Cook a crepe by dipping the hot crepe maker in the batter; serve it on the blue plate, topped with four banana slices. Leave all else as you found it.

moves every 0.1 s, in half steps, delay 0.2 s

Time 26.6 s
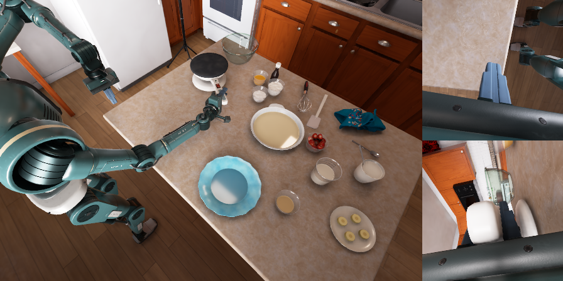C558 R516685432547503588501600496022e433676335 L399663394510599489426500433000e333591441

R499504498
R498504499
R496504499
R496504499
R499506498
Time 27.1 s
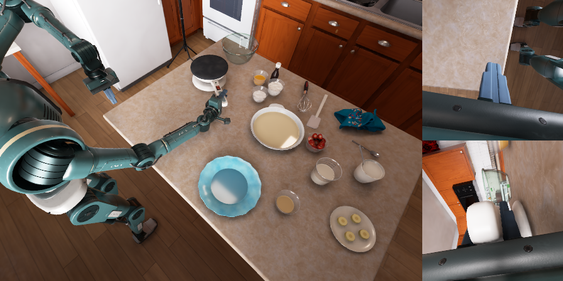C558 R516688432547503588501600496022e433675336 L399663394510599489426500433000e333591441

R498504499
R499506498
R499506498
R499508498
R498510499
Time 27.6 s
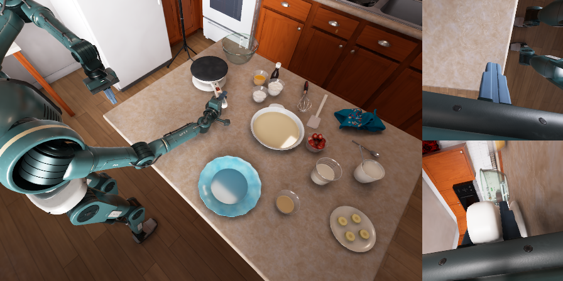C558 R516690432547502588501600498022e432675337 L399663394510599489426500433000e333591441

R500498500506500502500
R498498499
hold
hold
hold
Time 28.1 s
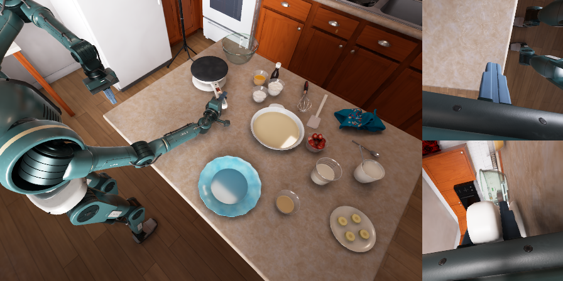C558 R516691432547501588500600498022e432674338 L399663394510599489426500433000e333591441

hold
R499498498504500501500
hold
hold
hold
hold
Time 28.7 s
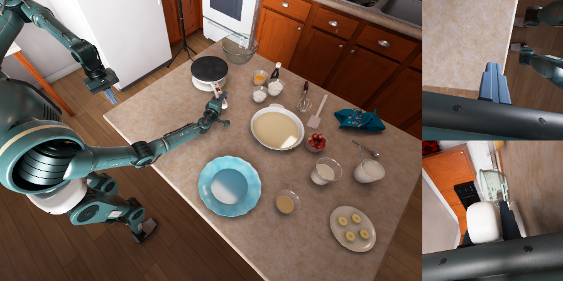C558 R516691432547501588500600498022e432674338 L399663394510599489426500433000e333591441

hold
hold
hold
hold
hold
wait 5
